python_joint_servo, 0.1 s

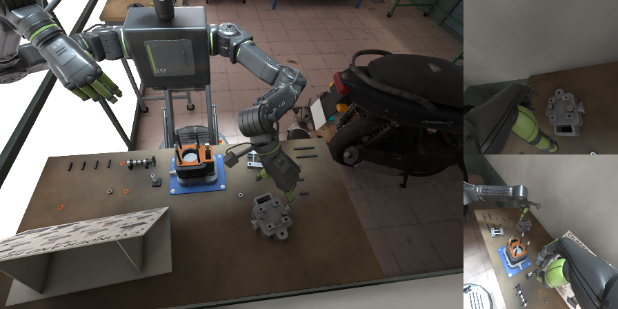R joints 107 41 -59 98 104 -91 35, 422 -101 1142, -15 21 -97, 82 58 -1, 6, tips 15 37 124, 24 57 125, 6 57 126, -10 40 66, -22 40 59. L joints 87 35 -68 76 44 -100 68, 629 289 949, 0 4 -100, -77 -63 -3, 72, tips 15 12 123, 15 -106 123, 6 -44 74, -10 -40 66, -22 -39 59. Torso joints 295. Base. Camera 857 125 1498, -55 9 -83, 11 99 3
right.servo_j([1.873, 0.719, -1.022, 1.708, 1.824, -1.582, 0.618])
right.gripper.move(0.006)
right.move_thumb(0.015, 0.037, 0.124)
right.move_index(0.024, 0.057, 0.125)
right.move_middle(0.006, 0.057, 0.126)
right.move_ring(-0.010, 0.040, 0.066)
right.move_little(-0.022, 0.040, 0.059)
left.servo_j([1.522, 0.615, -1.183, 1.333, 0.765, -1.739, 1.189])
left.gripper.move(0.072)
left.move_thumb(0.015, 0.012, 0.123)
left.move_index(0.015, -0.106, 0.123)
left.move_middle(0.006, -0.044, 0.074)
left.move_ring(-0.010, -0.040, 0.066)
left.move_little(-0.022, -0.039, 0.059)
torso.move(0.295)
base.move(0.000, 0.000, 0.000)

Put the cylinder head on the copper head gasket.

right.move_middle(0.006, 0.057, 0.125)
left.servo_j([1.517, 0.547, -1.196, 1.231, 0.713, -1.788, 1.297])
left.move_little(-0.021, -0.040, 0.059)
